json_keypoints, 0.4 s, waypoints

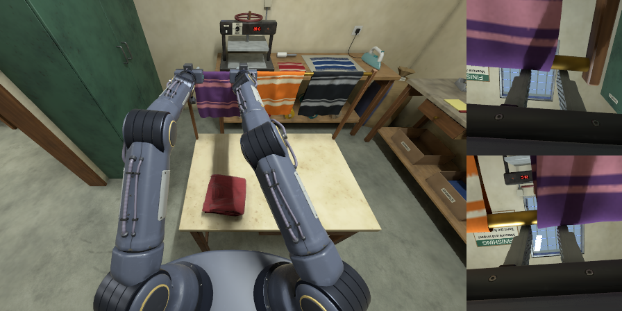R 862 -40 1240, 99 0 -17, 0 100 1, 29. L 863 181 1240, 99 0 -17, 0 100 0, 30. Base. Head 0 50. Camera 52 1 1600, 64 0 -77, 0 -100 0
{"right": {"points": [743.9, -40.1, 1260.2, 862.0, -65.1, 1239.7, 862.2, -15.6, 1240.0]}, "left": {"points": [744.5, 181.6, 1259.8, 862.9, 206.3, 1239.8, 862.7, 156.1, 1239.7]}, "base": [0.0, 0.0, 0.000], "head": [0.000, 0.872]}

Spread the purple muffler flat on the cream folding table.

{"right": {"points": [740.9, -40.5, 1260.7, 859.0, -65.6, 1239.8, 859.2, -16.1, 1240.0]}, "left": {"points": [740.6, 181.3, 1259.4, 858.9, 206.0, 1238.8, 858.7, 155.7, 1238.5]}, "head": [0.002, 0.871]}
